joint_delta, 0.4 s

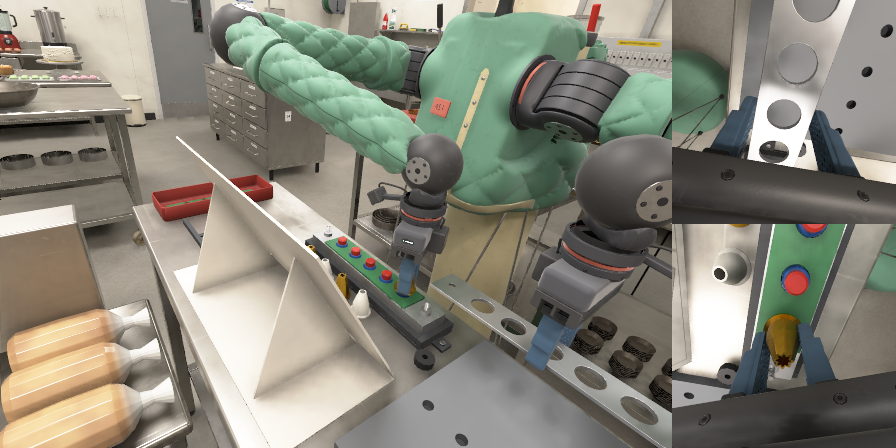R joints 98 0 -104 109 -87 73 -12, 502 269 910, 0 0 -100, -87 -50 0, 28. L joints 120 94 -121 134 88 -91 -47, 490 496 964, 0 0 -100, 100 5 0, 52. Torso joints 642. Camera 888 602 1273, -50 -73 -47, -84 53 7

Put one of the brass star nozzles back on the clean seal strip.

R493498493497493496501516 L501501501500501499499490
